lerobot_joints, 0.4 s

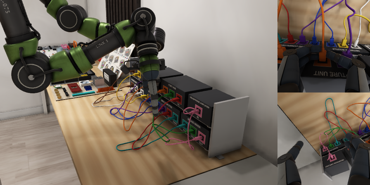R joints 9 3 114 -36 -113 -93, 462 -326 998, 15 10 -98, 32 94 14, 112, tips 0 -65 145, 12 64 146, -12 65 147. L joints -29 41 41 -35 -99 -61, 621 -14 916, 6 -2 -100, 2 100 -2, 7, tips 0 11 127, 12 -12 129, -12 -14 130. Torso joints 736. Base. Camera 114 -978 1305, 39 85 -36, 91 -42 0
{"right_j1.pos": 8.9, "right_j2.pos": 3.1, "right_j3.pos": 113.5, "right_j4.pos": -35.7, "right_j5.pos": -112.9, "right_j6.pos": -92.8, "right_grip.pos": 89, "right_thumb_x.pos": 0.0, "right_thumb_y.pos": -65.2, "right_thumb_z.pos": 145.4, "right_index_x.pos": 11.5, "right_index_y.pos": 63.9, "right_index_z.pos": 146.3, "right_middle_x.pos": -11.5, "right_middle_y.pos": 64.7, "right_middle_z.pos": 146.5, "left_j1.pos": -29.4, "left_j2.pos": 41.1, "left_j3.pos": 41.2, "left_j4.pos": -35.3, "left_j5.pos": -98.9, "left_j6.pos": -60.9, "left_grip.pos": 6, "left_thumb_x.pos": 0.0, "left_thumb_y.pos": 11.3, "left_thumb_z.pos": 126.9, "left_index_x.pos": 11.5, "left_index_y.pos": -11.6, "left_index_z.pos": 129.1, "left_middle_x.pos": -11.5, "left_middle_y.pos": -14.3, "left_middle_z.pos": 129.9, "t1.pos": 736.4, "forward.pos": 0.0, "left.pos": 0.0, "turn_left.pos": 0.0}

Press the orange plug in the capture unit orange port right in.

{"right_j1.pos": 8.9, "right_j2.pos": 3.2, "right_j3.pos": 113.5, "right_j4.pos": -35.7, "right_j5.pos": -113.0, "right_j6.pos": -92.8, "right_grip.pos": 89, "right_thumb_x.pos": 0.0, "right_thumb_y.pos": -65.2, "right_thumb_z.pos": 145.4, "right_index_x.pos": 11.5, "right_index_y.pos": 64.4, "right_index_z.pos": 146.4, "right_middle_x.pos": -11.5, "right_middle_y.pos": 65.2, "right_middle_z.pos": 146.3, "left_j1.pos": -29.6, "left_j2.pos": 38.8, "left_j3.pos": 45.7, "left_j4.pos": -35.3, "left_j5.pos": -100.7, "left_j6.pos": -60.8, "left_grip.pos": 0, "left_thumb_x.pos": 0.0, "left_thumb_y.pos": 5.3, "left_thumb_z.pos": 122.4, "left_index_x.pos": 11.5, "left_index_y.pos": -7.4, "left_index_z.pos": 126.0, "left_middle_x.pos": -11.5, "left_middle_y.pos": -7.3, "left_middle_z.pos": 126.0, "t1.pos": 736.4, "forward.pos": 0.9, "left.pos": 0.0, "turn_left.pos": 0.0}
